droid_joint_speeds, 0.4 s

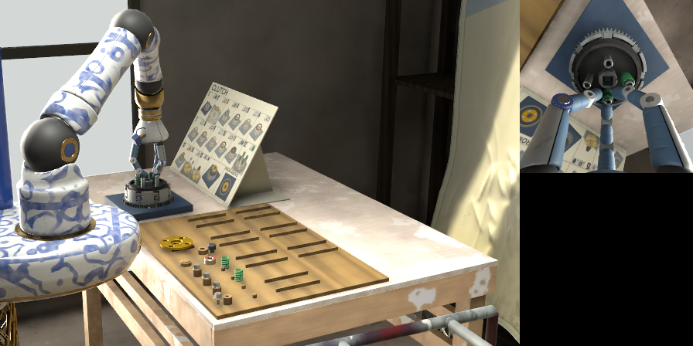R joints -46 49 30 83 -27 55 -40, 292 491 90, 0 1 -100, -53 85 1, 19, tips 0 -16 146, 16 9 146, -16 9 146. Torso joints 531. Base. Camera 144 -1590 708, 20 94 -29, 98 -21 1

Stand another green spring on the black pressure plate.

[0.10, -0.15, 0.04, 0.13, 0.05, 0.02, -0.05, 0.86, 0.000, -0.007, 0.001, 0.000, 0.000, 0.000, 0.000, 0.000, 0.000, 0.000, 0.000, 0.000, 0.000]
